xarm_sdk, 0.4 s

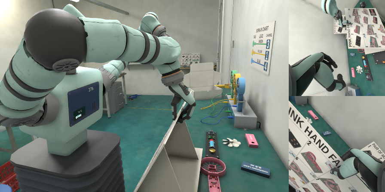R 472 -35 265, -34 1 -94, 94 -2 -34, 0, tips 12 31 104, 18 40 105, 2 41 104. L 404 305 433, 30 30 -91, -70 71 0, 13, tips 14 -22 90, 14 -57 92, 6 -37 62. Base. Camera 553 -542 485, -33 91 -27, 94 32 -7
right.set_servo_cartesian([472.0, -35.1, 265.2, -159.8, -0.2, 88.6])
right.set_gripper_position(0)
right.move_thumb(12.4, 31.2, 103.8)
right.move_index(18.0, 40.3, 104.9)
right.move_middle(1.7, 40.9, 104.3)
left.set_servo_cartesian([404.4, 305.3, 432.8, 179.8, 25.1, -135.5])
left.set_gripper_position(133)
left.move_thumb(14.3, -21.5, 90.2)
left.move_index(14.5, -56.8, 91.9)
left.move_middle(5.6, -36.7, 62.1)
base.move(0.0, 0.0, 0.0)

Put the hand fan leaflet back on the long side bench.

right.set_servo_cartesian([438.7, -33.8, 286.5, -159.9, -0.2, 88.6])
right.move_thumb(16.8, 63.2, 86.1)
right.move_index(14.1, 17.2, 90.9)
right.move_middle(4.3, 32.4, 99.0)
left.set_servo_cartesian([403.7, 305.1, 433.1, 179.8, 25.2, -135.5])
left.set_gripper_position(138)
left.move_thumb(13.7, -21.6, 90.2)
left.move_index(14.5, -56.8, 91.8)
left.move_middle(5.6, -36.7, 62.2)
base.move(0.0, -0.1, 0.0)
